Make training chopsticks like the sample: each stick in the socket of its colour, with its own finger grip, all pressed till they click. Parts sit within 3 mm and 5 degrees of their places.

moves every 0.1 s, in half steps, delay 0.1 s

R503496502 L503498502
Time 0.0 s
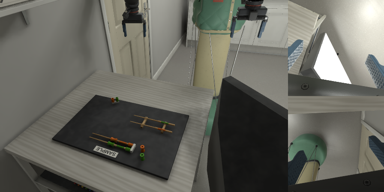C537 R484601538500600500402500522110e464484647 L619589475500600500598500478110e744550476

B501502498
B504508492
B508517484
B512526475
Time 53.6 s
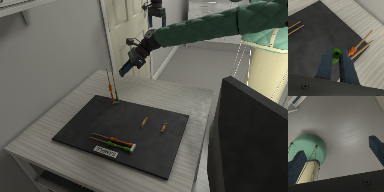C537 R519602566500600500435500576110e570484665 L468610450425564485481500598013e621538408

L493468550500516500500
L494476534502512501500
L494484520
L497490508
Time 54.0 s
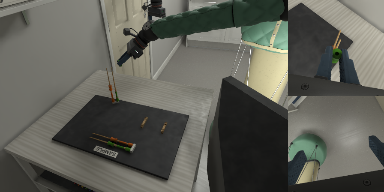C537 R519601566500600500435500576110e570484665 L466604459424564493491500600013e620536410

L501494503500502500500
hold
hold
hold
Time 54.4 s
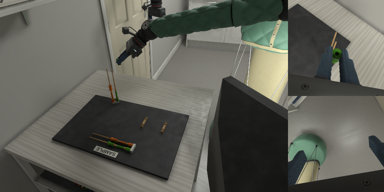C537 R519601566500600500435500576110e570484665 L465604460424564494492500600013e619536411

hold
L496496499
L487498498
L477500499
L471500497
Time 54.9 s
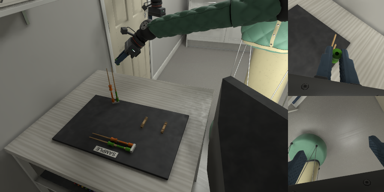C537 R519601566500600500435500576110e570484665 L462604459424564494492500600013e618537413

L469500499
L473502497
L482504498
L489504498
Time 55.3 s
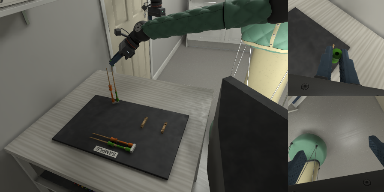C537 R519602566500600500435500576110e570483665 L456605459424565494492500600013e614540418

L497504498
L503506499
L504510501
L504516501
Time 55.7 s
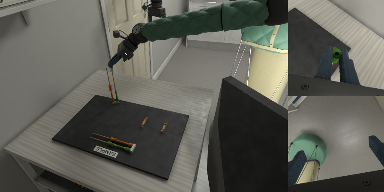C537 R519601566500600500435500576110e570483665 L455607459424564494492500600013e613542418

L504528501e483530522
L504540501e486536522
L504554501e482548524
L504566501e483556525
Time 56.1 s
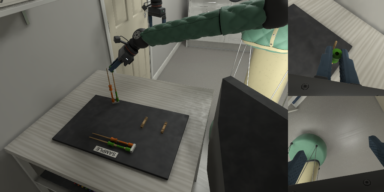C537 R519601566500600500435500576110e569483665 L455616459424565494492500600013e612546419

L503572499
L504578501
L506566499
L507560500
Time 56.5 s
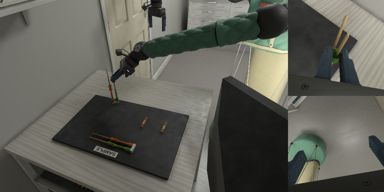C537 R519601566500600500435500576110e570484665 L455632459424564494492500600013e611556421

L504544501
L504534501
L504522501
L504516501e491522525
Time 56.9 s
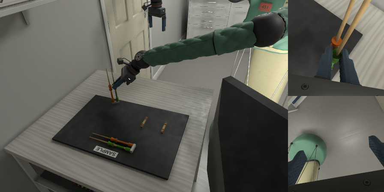C537 R519601566500600500435500576110e570484665 L455639459423564494492500600013e611562422

L504516501
L503518499
hold
L502516501
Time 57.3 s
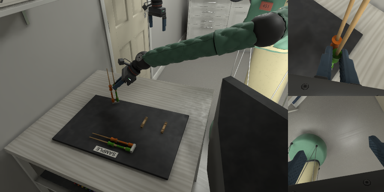C537 R519601566500600500435500576110e569484665 L455640459423563494492500600013e611562423

L502508501
L503500499
L503498499
hold
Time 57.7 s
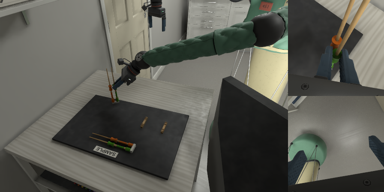C537 R519602566500600500435500576110e569484664 L455639459424564494492500600013e611561423

hold
L506494502
hold
L504494501
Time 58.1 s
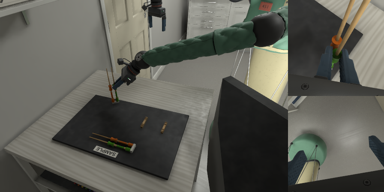C537 R519601566500600500435500576110e569484665 L455639459424564494492500600013e611561423

hold
L504494501500500500517
L504496501
L504500501
hold
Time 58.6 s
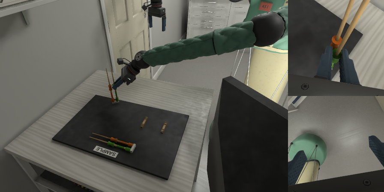C537 R519601566500600500435500576110e570483665 L455639459424564494492500600028e611561423

hold
hold
hold
L512496501
L519496501499500502540
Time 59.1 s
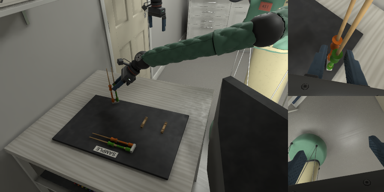C537 R519601566500600500435500576110e570483665 L455640459424565494492500600030e611561422

L531490501499500502540
L543484504500500500540
L558472503500500500540
L569466505500500500540e523476462
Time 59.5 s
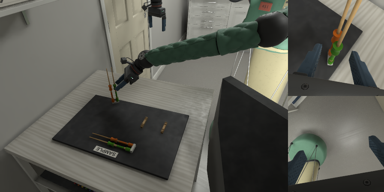C537 R519601566500600500435500576110e570483665 L461638459423564494492500600071e615558415

L570462503500500500531
L564466504
L554476505
L544478503
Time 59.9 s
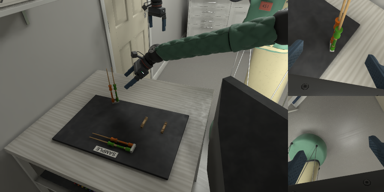C537 R519601566500600500435500576110e569483665 L474631460423564494492500600110e622553405

L532484502
L521488502e499496502
Re484510492 L512492501e492496509
hold
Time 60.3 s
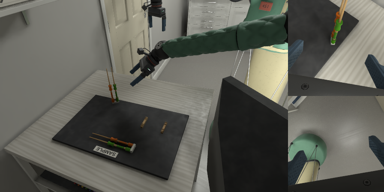C537 R519601566500600500435500576110e569483665 L479628461423564494492500600110e625550402

hold
L504496501
hold
hold
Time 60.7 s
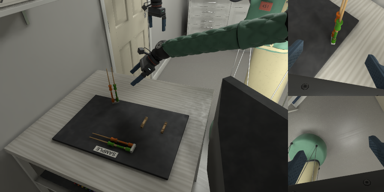C537 R519601566500600500435500576110e569483665 L480629461423564494492500600110e625550402

hold
hold
hold
hold
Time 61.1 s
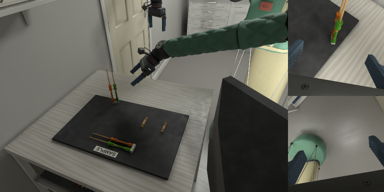C537 R519601566500600500435500576110e569483665 L480629461423564494492500600110e625550402

hold
hold
hold
hold
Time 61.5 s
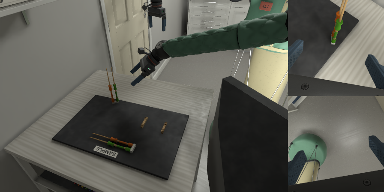C537 R519601566500600500435500576110e569483665 L480629461423564494492500600110e625550402

done
